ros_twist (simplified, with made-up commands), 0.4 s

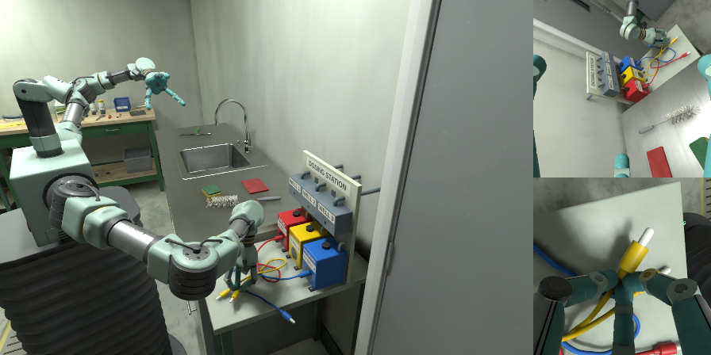R 375 -401 897, -25 -6 -97, -52 85 8, 1, tips 0 -13 145, 8 5 144, -2 4 147. L 445 196 1391, 2 -93 -38, -89 16 -43, 142, tips 0 82 147, 71 -41 147, -71 -41 147. Base. Camera 51 -1006 1580, 54 73 -42, 80 -60 -2

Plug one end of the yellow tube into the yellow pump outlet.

right_twist: {linear: {x: 0.037, y: 0.017, z: 0.038}, angular: {x: -0.01, y: -0.03, z: 0.91}}
right_gripper: {position: 0.007}
right_thumb: {thumb_x: 0.000, thumb_y: 0.000, thumb_z: 0.000}
right_index: {index_x: 0.000, index_y: 0.000, index_z: 0.000}
right_middle: {middle_x: 0.000, middle_y: 0.000, middle_z: 0.000}
left_twist: {linear: {x: 0.000, y: 0.000, z: 0.000}, angular: {x: 0.00, y: 0.00, z: 0.00}}
left_gripper: {position: 0.142}
left_thumb: {thumb_x: 0.000, thumb_y: 0.000, thumb_z: 0.000}
left_index: {index_x: 0.000, index_y: 0.000, index_z: 0.000}
left_middle: {middle_x: 0.000, middle_y: 0.000, middle_z: 0.000}
cmd_vel: {linear: {x: 0.000, y: 0.000}, angular: {z: 0.000}}
